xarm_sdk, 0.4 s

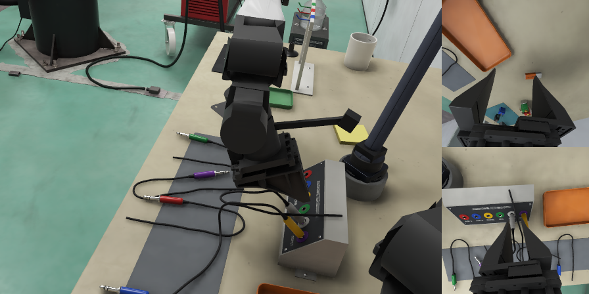R 237 37 130, -22 34 -91, 65 75 12, 23. L 398 297 129, 1 1 -100, 1 100 1, 75. Camera 671 328 582, -52 -60 -61, -80 60 9
right.set_servo_cartesian([236.9, 37.3, 130.3, 172.5, -22.9, 141.8])
right.set_gripper_position(257)
left.set_servo_cartesian([398.3, 297.5, 129.1, 179.2, 0.6, 179.6])
left.set_gripper_position(850)

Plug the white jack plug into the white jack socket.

right.set_servo_cartesian([262.5, 44.2, 102.1, 172.5, -24.1, 141.4])
left.set_servo_cartesian([398.3, 297.3, 129.0, 179.2, 0.6, 179.6])
